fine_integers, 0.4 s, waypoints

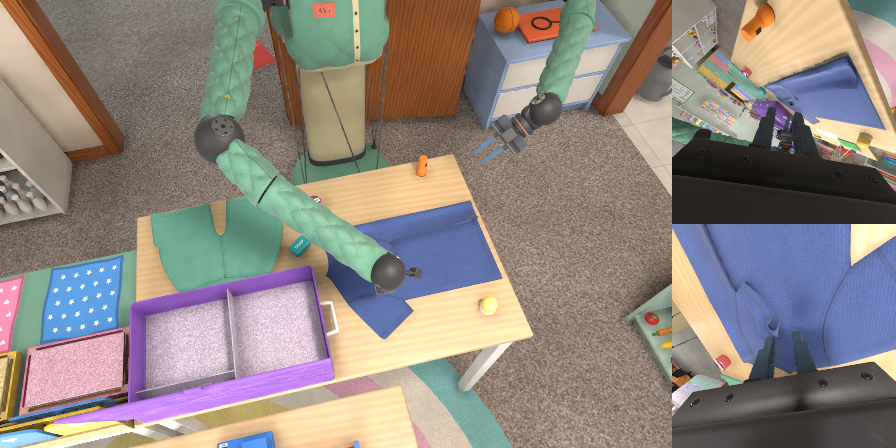R 841 -34 853, -43 -1 -90, 90 1 -43, 24. L 590 332 964, 14 -81 -57, 80 43 -41, 24. Base. Camera 1386 -186 2048, -52 5 -85, 18 98 -5
84122,-3432,85252,-19632,-19866,4552,2402,58988,33162,96351,10128,21672,-10248,2402,0,0,0

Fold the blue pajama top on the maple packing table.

84160,-3440,85234,-19633,-19863,4552,2402,71362,28466,88382,15542,21784,-7809,2402,-1,8,2
